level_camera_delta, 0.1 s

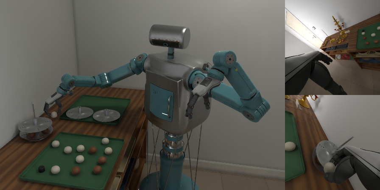R -522 716 1408, 1 100 0, -93 1 -37, 32, tips 15 24 124, 21 72 125, 4 71 125. L 231 439 916, 0 100 0, 77 0 63, 96, tips 15 12 123, 21 -106 124, 4 -106 125. Base. Camera 841, 1 38 92, 100 -2 0

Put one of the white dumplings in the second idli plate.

R447497510501508501485t500504499i500497500m500498499 L500500500 B500500500
